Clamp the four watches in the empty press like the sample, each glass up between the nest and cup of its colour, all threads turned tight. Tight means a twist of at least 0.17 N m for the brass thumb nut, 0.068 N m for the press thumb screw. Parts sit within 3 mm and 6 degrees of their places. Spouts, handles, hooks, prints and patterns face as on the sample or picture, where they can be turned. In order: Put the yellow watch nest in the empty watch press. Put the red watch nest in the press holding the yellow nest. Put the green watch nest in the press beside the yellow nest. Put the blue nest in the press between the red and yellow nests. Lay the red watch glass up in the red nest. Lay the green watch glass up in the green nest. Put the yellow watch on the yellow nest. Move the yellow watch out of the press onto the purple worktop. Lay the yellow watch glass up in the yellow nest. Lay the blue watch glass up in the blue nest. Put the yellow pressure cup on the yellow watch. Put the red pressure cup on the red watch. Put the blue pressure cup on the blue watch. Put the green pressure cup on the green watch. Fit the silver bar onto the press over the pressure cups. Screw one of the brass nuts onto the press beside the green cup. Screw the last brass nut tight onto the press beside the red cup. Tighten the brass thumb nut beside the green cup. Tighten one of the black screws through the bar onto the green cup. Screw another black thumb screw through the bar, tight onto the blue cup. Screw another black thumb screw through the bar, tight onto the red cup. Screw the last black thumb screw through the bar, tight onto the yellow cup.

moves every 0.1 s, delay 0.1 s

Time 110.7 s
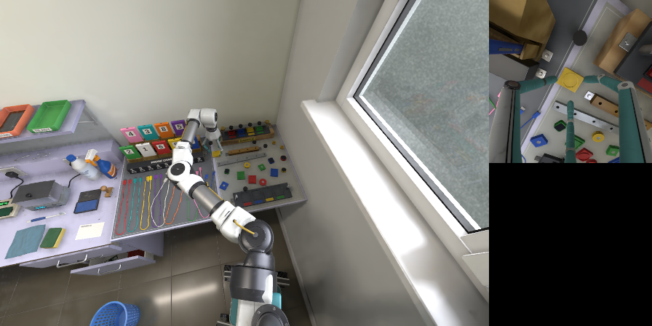C556 R454737432500600500598500519063t500462699i532519699m467519699e437662343 E416556

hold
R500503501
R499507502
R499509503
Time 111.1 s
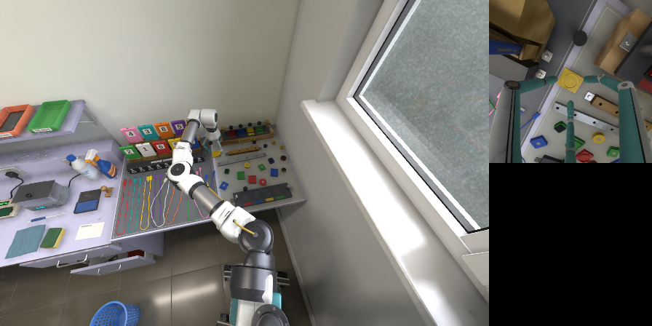C556 R454738433500600500598500519063t500462699i532519699m467519699e437662343 E416556

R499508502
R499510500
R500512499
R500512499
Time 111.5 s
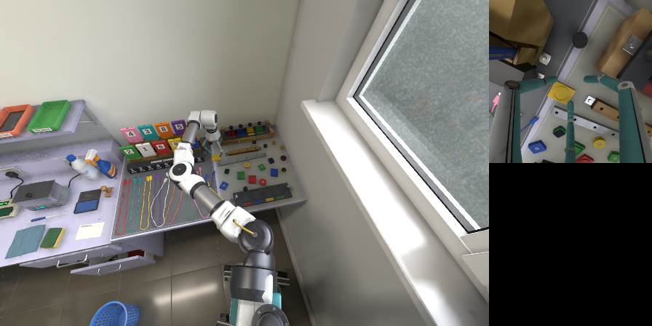C556 R453741434500600500598500519063t500462699i532519699m467519699e438664344 E416556

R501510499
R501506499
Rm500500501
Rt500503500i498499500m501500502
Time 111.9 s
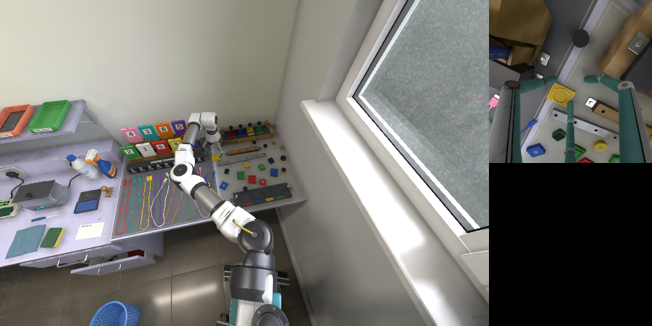C556 R453743434501600500598499519062t500462699i532519699m468518698e438666345 E416556

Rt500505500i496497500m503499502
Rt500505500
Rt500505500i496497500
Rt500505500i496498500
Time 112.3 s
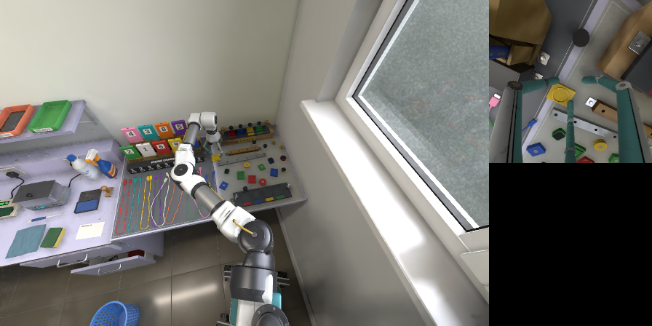C556 R453743434501600499598499519055t500468700i529516699m469518698e439666346 E416556

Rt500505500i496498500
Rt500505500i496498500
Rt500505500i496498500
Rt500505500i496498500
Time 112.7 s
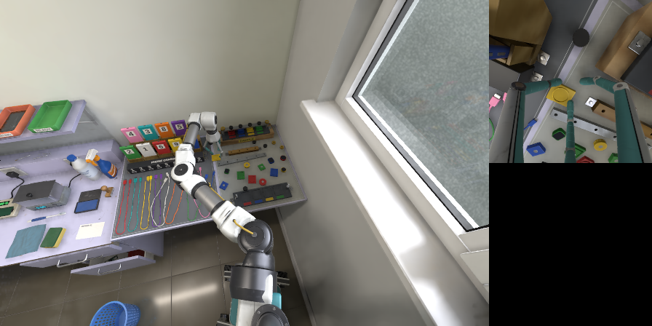C556 R453743435501600499598499519047t500474700i524514699m469518698e439666346 E416556

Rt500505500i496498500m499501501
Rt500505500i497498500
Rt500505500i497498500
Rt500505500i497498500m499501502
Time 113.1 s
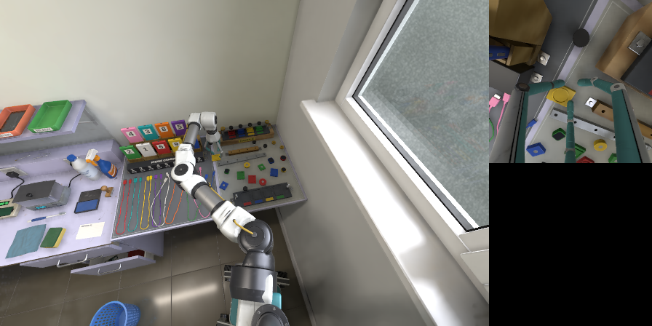C556 R453743435501600499598499519039t500481699i519511699m468518697e439666346 E416556

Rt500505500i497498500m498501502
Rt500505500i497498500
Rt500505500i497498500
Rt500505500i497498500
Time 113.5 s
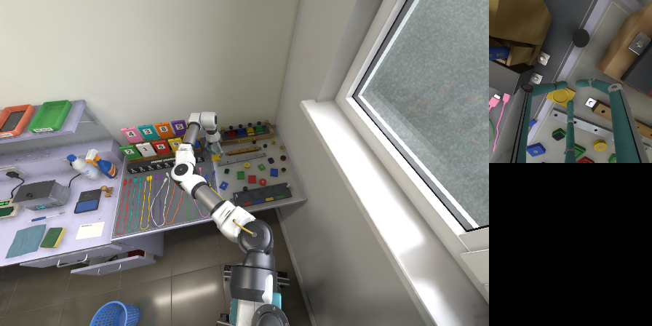C556 R453743435501600499598499519032t500488699i516509699m468518697e439666346 E416556

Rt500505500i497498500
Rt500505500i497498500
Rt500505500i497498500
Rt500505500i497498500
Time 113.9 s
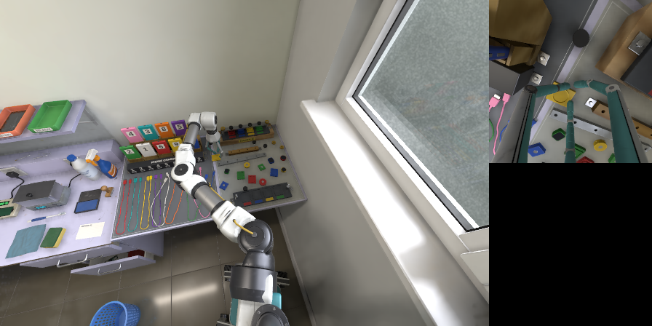C556 R453743435501600499598499519025t500494699i512507699m468518697e439666346 E416556

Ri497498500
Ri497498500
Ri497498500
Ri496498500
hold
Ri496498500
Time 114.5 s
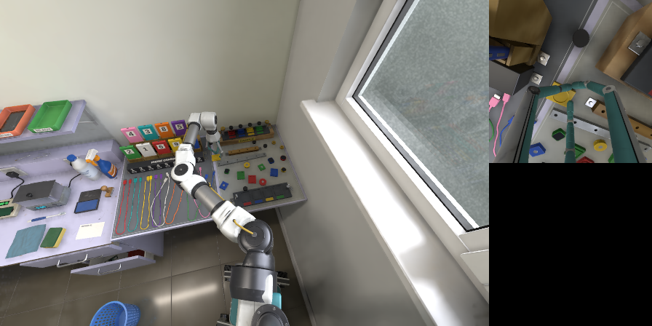C556 R453743435501600499598499519020t500497700i507504700m468518697e439666346 E416556

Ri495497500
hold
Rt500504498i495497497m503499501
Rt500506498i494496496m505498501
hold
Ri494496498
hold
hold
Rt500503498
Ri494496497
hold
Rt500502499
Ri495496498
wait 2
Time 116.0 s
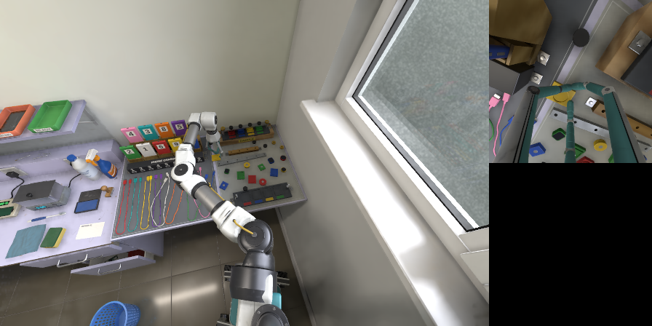C556 R453743435501600499598499519018t500497698i506505699m469518697e439666346 E416556

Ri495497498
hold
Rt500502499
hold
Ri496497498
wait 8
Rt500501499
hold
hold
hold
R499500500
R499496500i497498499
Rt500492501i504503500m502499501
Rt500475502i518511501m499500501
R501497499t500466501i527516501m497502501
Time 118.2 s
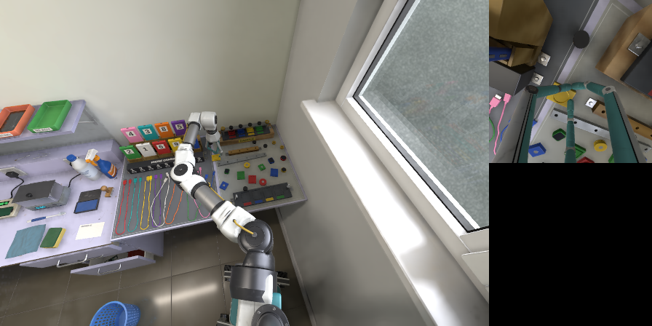C556 R453743434500600500598500519028t500487699i511508699m470517698e439665345 E416556

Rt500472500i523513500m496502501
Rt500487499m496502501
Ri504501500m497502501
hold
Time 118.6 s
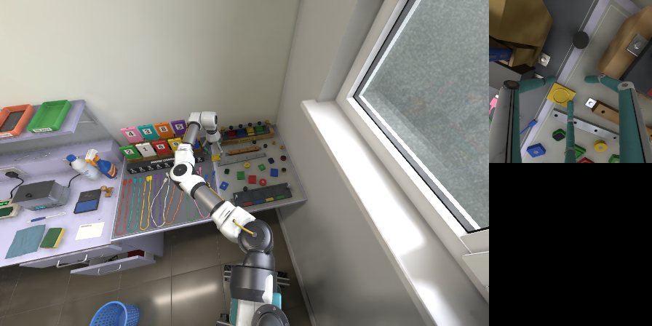C556 R453742434500600500598500519066t500461699i534520700m467519700e438665344 E416556

R501497498i500499500
R501489498
R501481498
R501478499t500501501i499499500m501500500
R501481499
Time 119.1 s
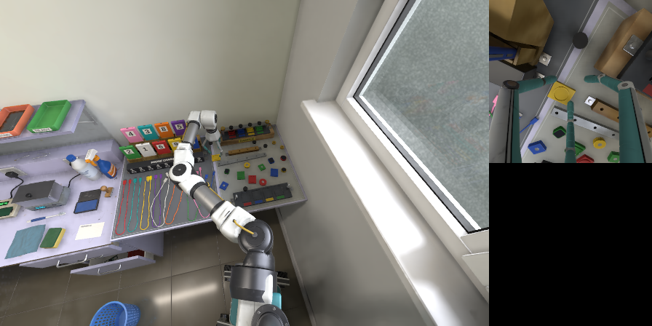C556 R453739434500600500598500519066t500461699i534520700m466520700e438663344 E416556

R501487499m501499500
hold
hold
hold
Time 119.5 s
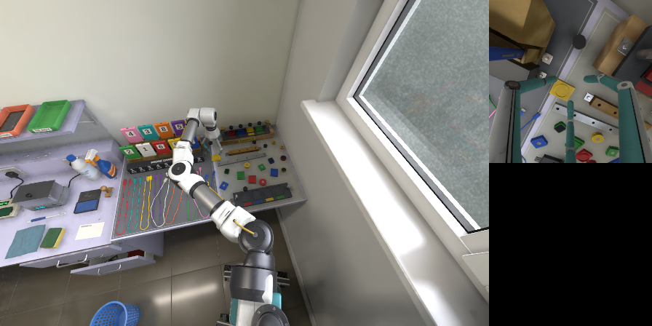C556 R453736434500600500598500519064t500462700i533519700m467519700e438662344 E416556

hold
R501498498500494500500
R501498498500486500500
R501497496500468500500
R501498495500451500500
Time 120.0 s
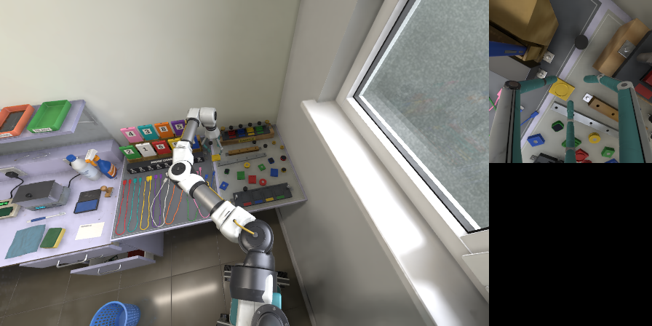C556 R453736433500600500595500531064t500462700i533519700m467519700e438662344 E416556

R501498494500437500500
R501499493500430500500e501505500
R501499492500427500500e500504500
R500500492500426500500e500504499
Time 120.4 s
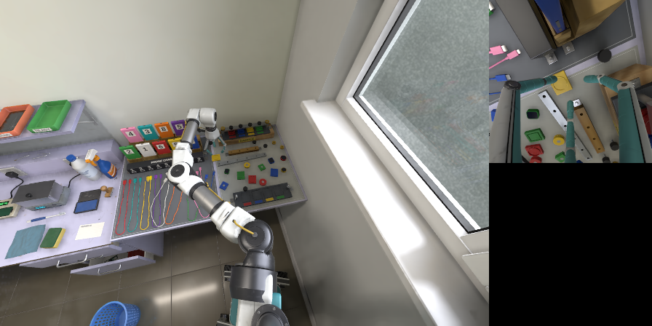C556 R453736432500600500552500585064t500462700i533519700m467519700e437664342 E416556

R500500492500425499500e500506499
R500500492500425499500
R501500491500425499500
R501500491500425500500
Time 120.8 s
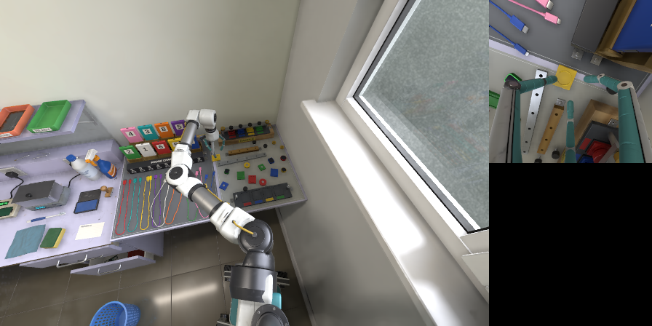C556 R453736430500600500475500597064t500462700i533519700m467519700e435665340 E416556

R501501492500425500500e500508499
R501500492500425500500e501507500
R500501492500425500500e501508500
R500500492500427499500e501509499
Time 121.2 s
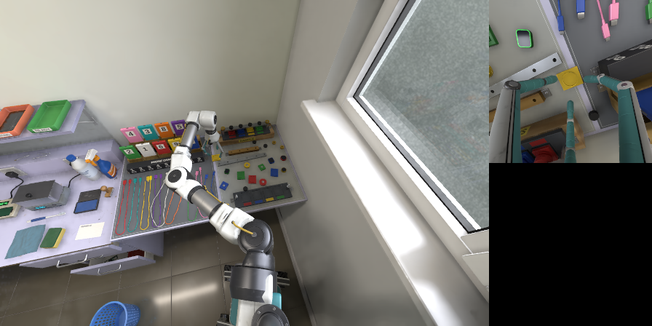C556 R453737428500600500413500549064t500462700i533519700m467519700e434667339 E416556

R501501494500434499500
R501500495500445500500
R501500497500463500500
R501499498500479500500
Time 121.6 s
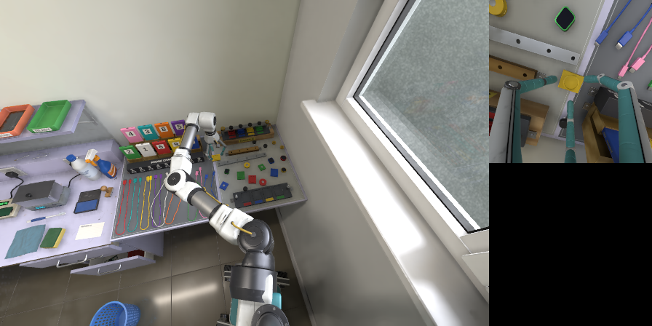C556 R453737426500600500401500488064t500462700i533519700m467519700e434670338 E416556

hold
hold
hold
hold
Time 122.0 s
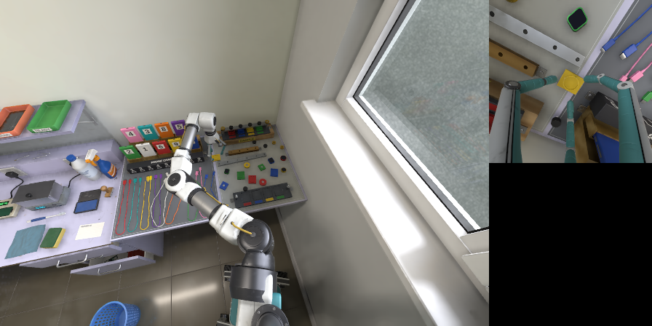C556 R453738426500600500402500480064t500462700i533519700m467519700e434670338 E416556

R501504498
R501510497
R501515497
R501516498
R501513498
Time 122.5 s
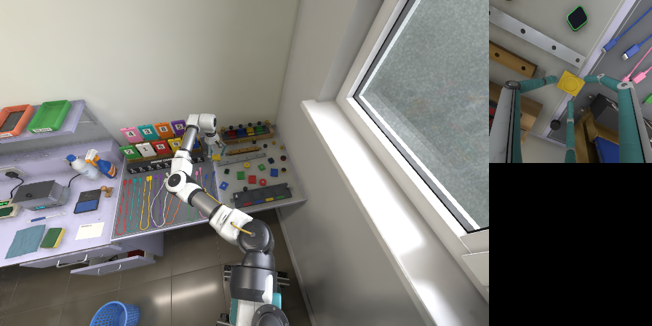C556 R453741426500600500402500480064t500462700i533519700m467519700e434673337 E416556

R501510499
R501506499
hold
hold
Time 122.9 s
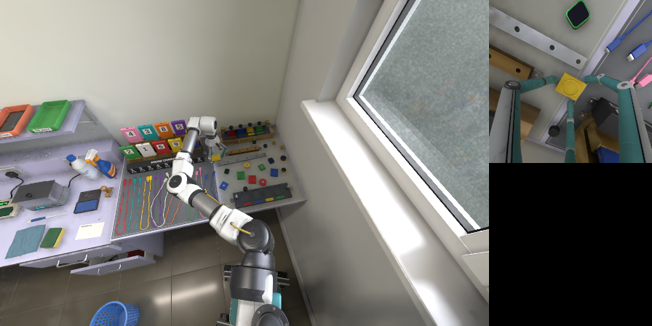C556 R453745426500600500402500480064t500462700i533519700m467519700e435674337 E416556

Rt500503500i497498500m503498500
Rt500506500i495497500m505497500
hold
Rt500506500i495497500m505497500
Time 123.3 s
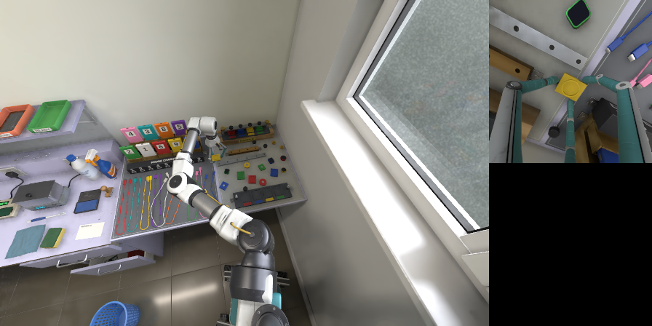C556 R453745426500600500402500480054t500467700i529517700m470517700e435674337 E416556

Rt500506500i495497500m505497500
Rt500502499i498499499m502499499
Rt500505498i493496498m508496498
Rt500509497i488493496m512493496
Ri488493497
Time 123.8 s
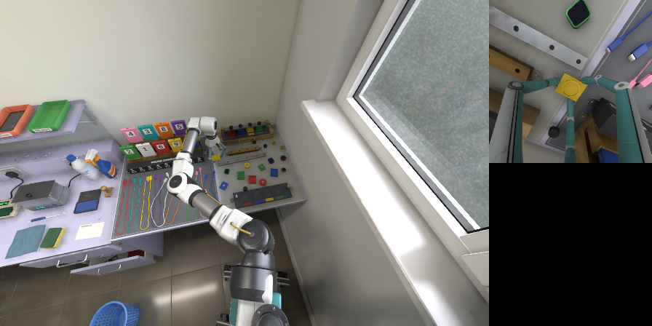C556 R453745426500600500402500480049t500470699i527516699m472516699e435674337 E416556

hold
Rt500507499
Rm511494498
Ri489494498
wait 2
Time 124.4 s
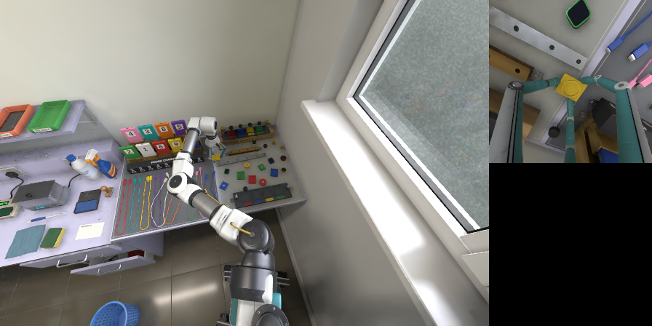C556 R453745426500600500402500480049t500470699i527516699m472515699e435674337 E416556

R503493496500503500500
R507486493500506500500
R519477484500514500500e496490498
R532471475499521499500e493488495
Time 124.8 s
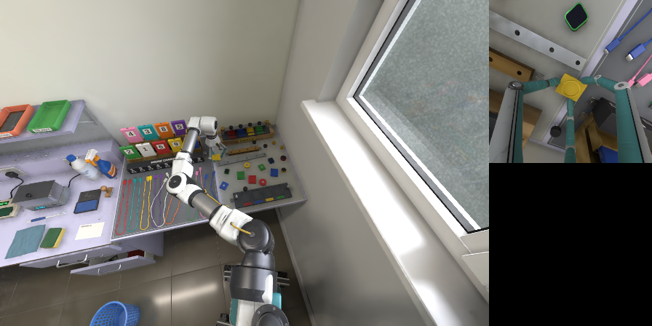C556 R455742424500600500401500486049t500470699i527516699m472515699e434673336 E416556

R545475464498528499500
R554483456497531498500
R560492452497532498500i488495497m512495497
R563496449497532497500
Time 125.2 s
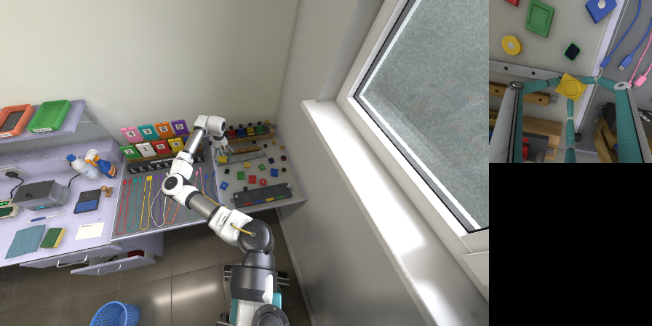C556 R470736413501600498401501517049t500470699i527516699m472516699e431671333 E416556

R564498449497532497500
R563499449497533497500
R563499449497533496500e504500506
R564499449497533496500e504489510
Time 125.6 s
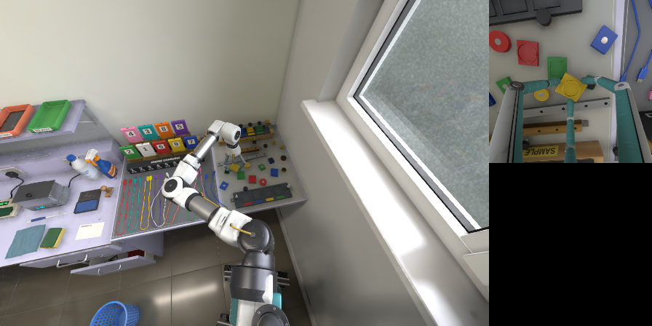C556 R490736397503600495413505550049t500470699i527516699m473516699e431674332 E416556

R563499449498532496500e507489513
R563499449498532496500e511496516
R563499449498532495500e515504519
R563499449498532495500
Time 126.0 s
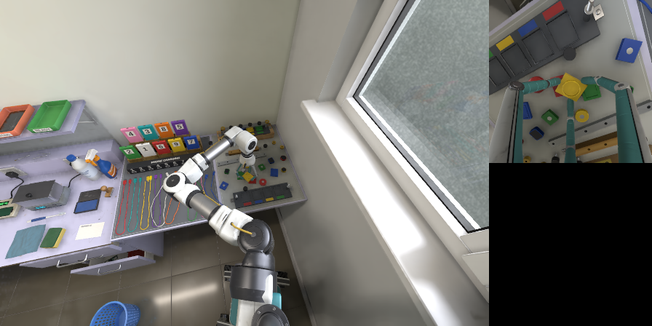C556 R509736382504600492436509576049t500470699i527516699m473516699e433671337 E416556

R561499451498532495500
R558499454498532495500
R547501462499528495500
R535503471499524496500
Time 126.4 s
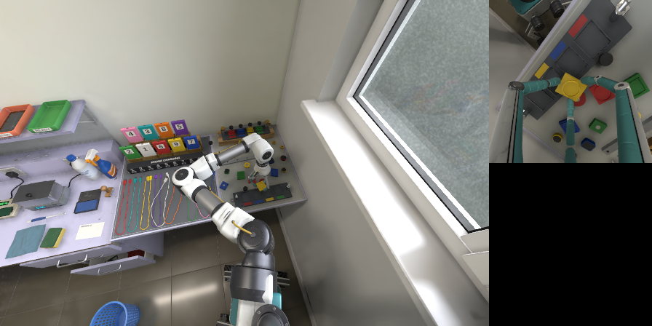C556 R528736367506599489466513593049t500470699i527516699m473516699e440673345 E416556

R521504482499516497500
R511504491
R505503496
R502501498500501499500
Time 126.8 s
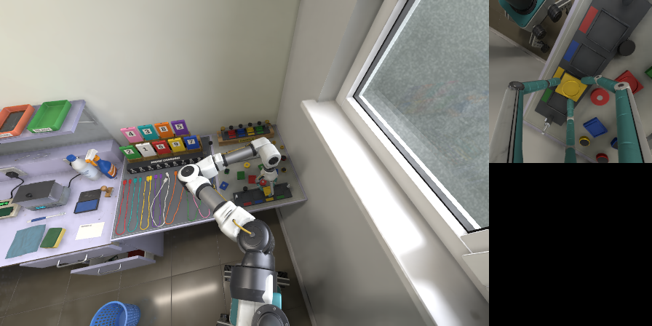C556 R533737363507599487479514597049t500470699i527516699m473516699e443674347 E416556

hold
hold
hold
R500501500
R500504500
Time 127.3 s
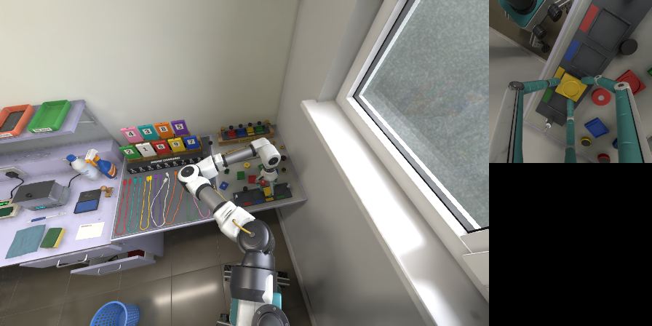C556 R533738363507599487480514597049t500470699i527516699m473516699e443675347 E416556

R500505500
R501505500
hold
R501502499
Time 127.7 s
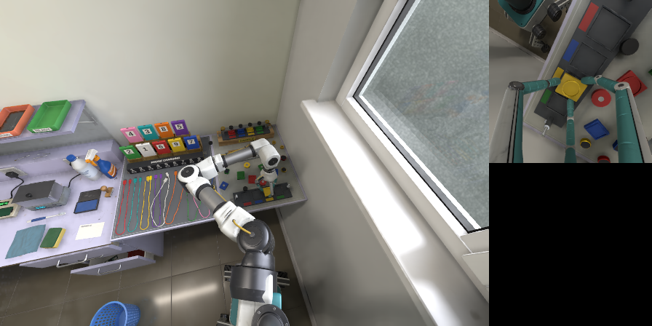C556 R533739363507599487480514597049t500470699i527516699m473516699e443675347 E416556

R500500499i487496497m512495497
R499500499
hold
Rt500505499i491497498m509497498
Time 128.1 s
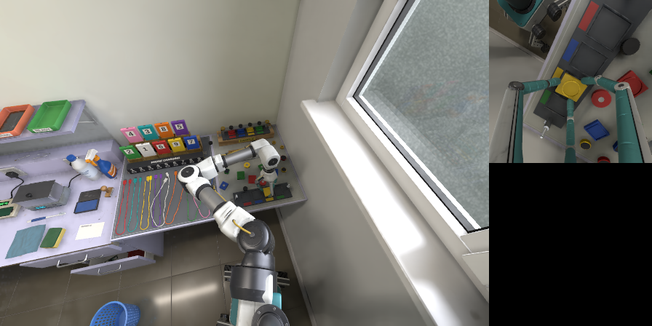C556 R532740364507599487480514597049t500471699i527516699m472516699e442675346 E416556

R500499500t500502500i497499500m503499500
Rt500499500i501500500m500501500
Rt500498500i502501500m499500500
Rt500498500i502501500m499501500
R501499499t500498500i502501500m498501500
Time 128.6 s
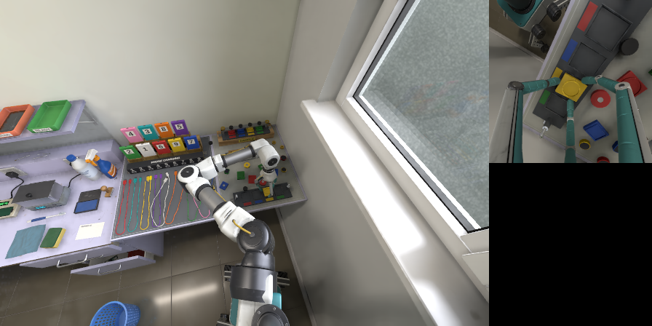C556 R532740364507599487480514597053t500468699i529517699m470517700e442675346 E416556

Rt500498500
Rt500497500m499501500
hold
hold
hold
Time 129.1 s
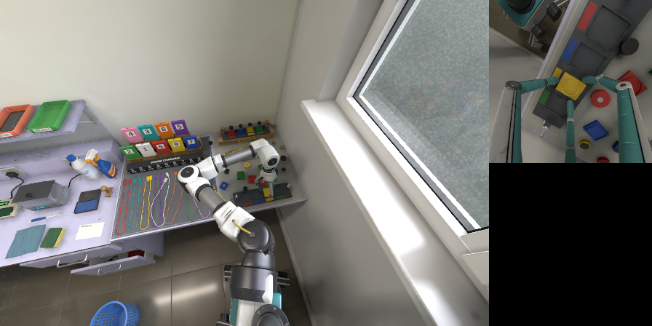C556 R532740364507599487480514597058t500465699i530518699m469518700e442675346 E416556

R498494502501501501500t500497500i503501500m498501500
R493490506502503501500
R482486518504506502500
R470486531506509502500
R459489543508511503500
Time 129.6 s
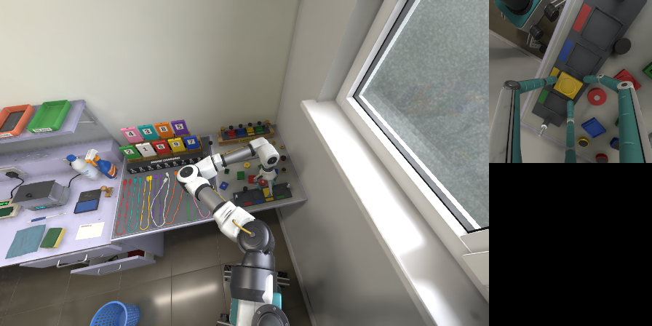C556 R529737367506599489483512598063t500462699i533519699m467519700e440672345 E416556

R453493549509512504500
R457497544508512504500
R466501534507510504500
R479503521505507503500
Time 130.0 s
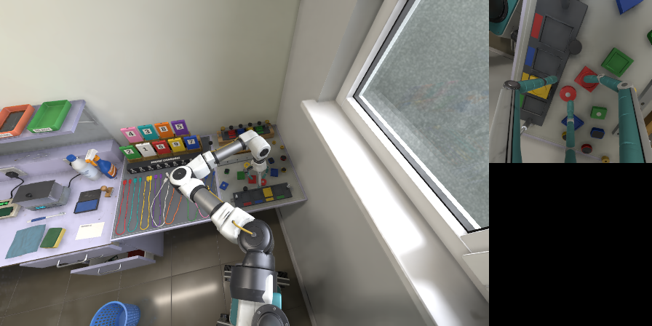C556 R515736382502600497495503600063t500462699i533519699m467519700e436668340 E416556

R490504510
R497503504
hold
hold
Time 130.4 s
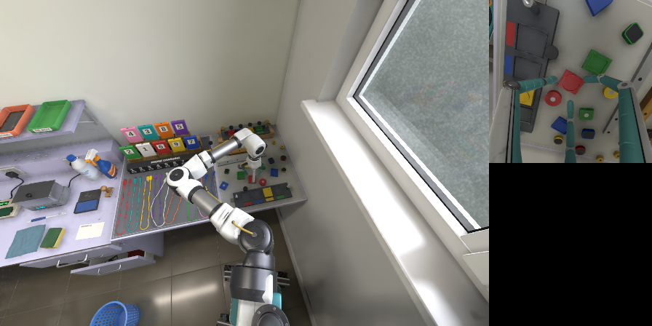C556 R511737386500600500500500600063t500462699i533519699m467519700e435668340 E416556

hold
hold
R501504498
R501510498
R501515499
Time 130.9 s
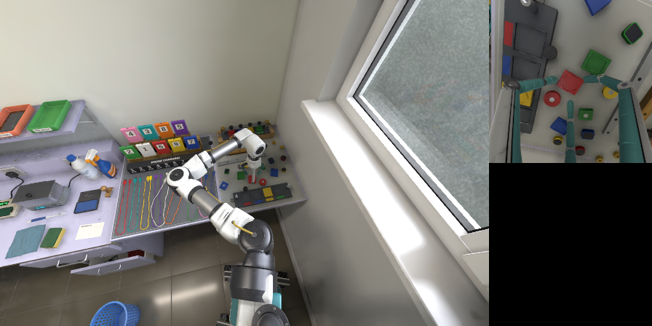C556 R511738386500600500500500600063t500462699i533519699m467519700e435668340 E416556

R501517499
R501514499
R501511499
hold
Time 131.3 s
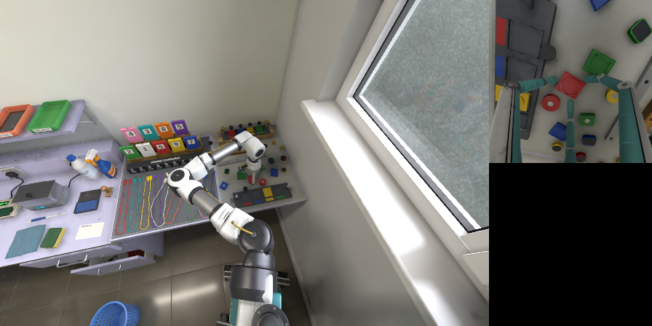C556 R511743386500600500500500600063t500462699i533519699m467519700e435670339 E416556

hold
hold
Rt500502500i498499500m503498500
Rt500504500i496498500m505497500
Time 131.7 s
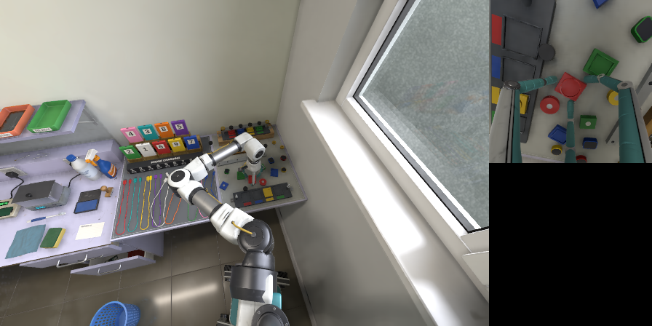C556 R511744386500600500500500600062t500463699i533519699m468519700e435671339 E416556

Rt500504500
Rt500504500i496498500m505497500
Rt500504500i496498500m505497500
Rt500504500i500500501m501500500
Ri495497499m505497498
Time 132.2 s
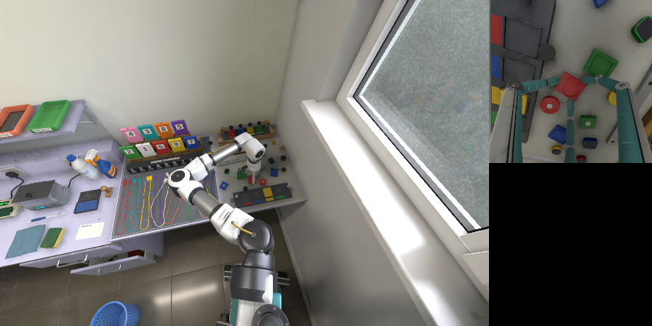C556 R511744386500600500500500600053t500468699i529517700m472516700e435671339 E416556

Rt500507498i489494497m511494497
Ri488493497m512493497
hold
hold
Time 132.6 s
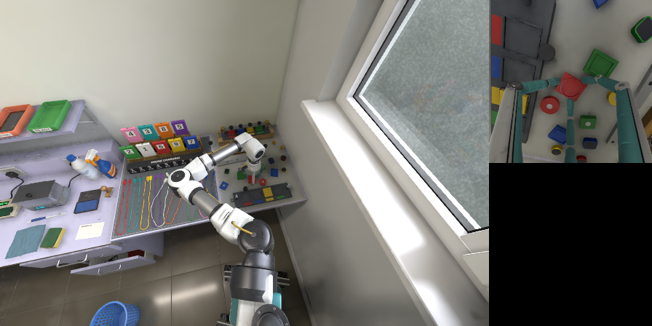C556 R511744386500600500500500600050t500469699i528516699m473515699e435671339 E416556

R501495499
R500490498i489495498
R499480493499499499500
R496471485498496499500
R490469468496493498500
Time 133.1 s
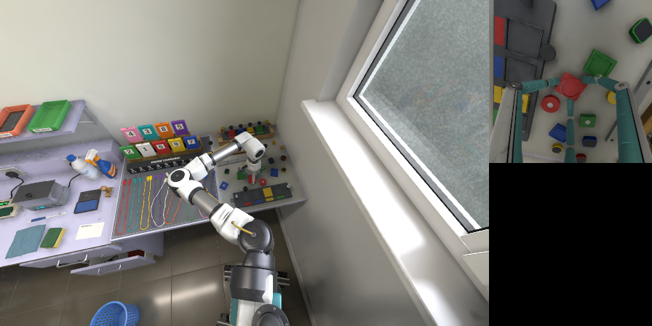C556 R511741385500600500499500600050t500469699i528516699m473515699e434669338 E416556

R484472452494490497500
R480481439492488496500
R478490435491487496500
R482500444492488497500
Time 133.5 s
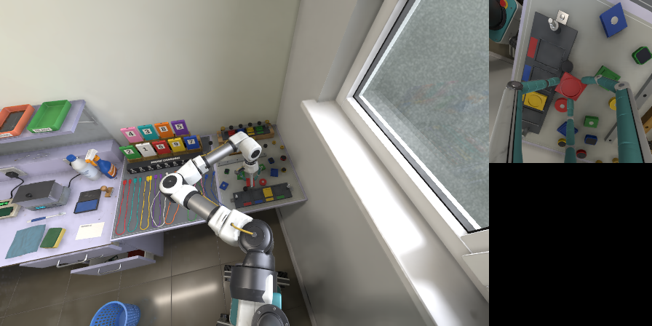C556 R506733371504600494489506599050t500469699i528516699m473515699e426669326 E416556

R487507458493491498500
R492511474496494499500
R497512487
R499509494
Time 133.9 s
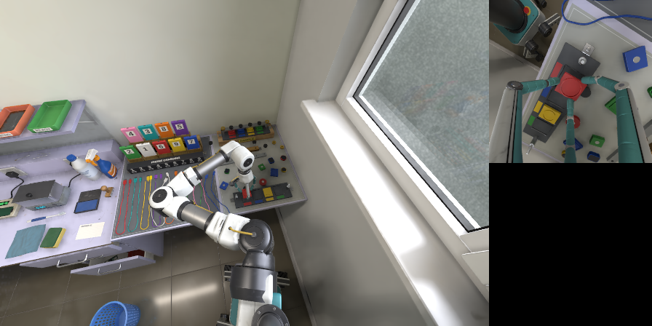C556 R502735358507599488480513597050t500469699i528516699m473515699e422672318 E416556

R501504498499500500500i488496497m511495497
R501501499
hold
hold
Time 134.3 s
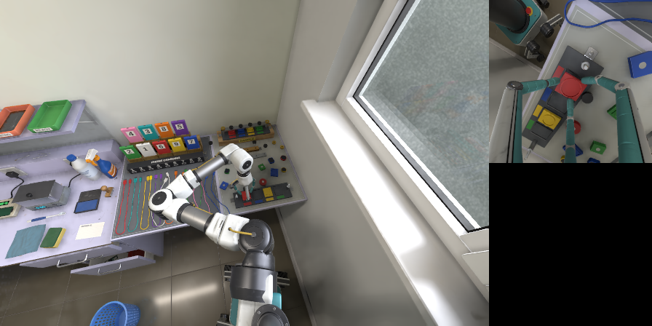C556 R502737357507599487479514597050t500469699i528517699m473515699e423672317 E416556

hold
R500501499500499500500
R500504499
R500505499
R501505499
